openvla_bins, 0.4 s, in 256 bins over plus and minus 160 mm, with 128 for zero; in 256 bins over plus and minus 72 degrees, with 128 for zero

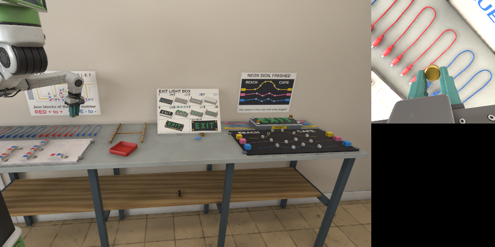R -704 -59 1272, -27 85 45, 46 -30 84, 24. Base. Camera 537, 2 -93 -36

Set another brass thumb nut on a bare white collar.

181 138 103 129 84 111 0 128 128 128
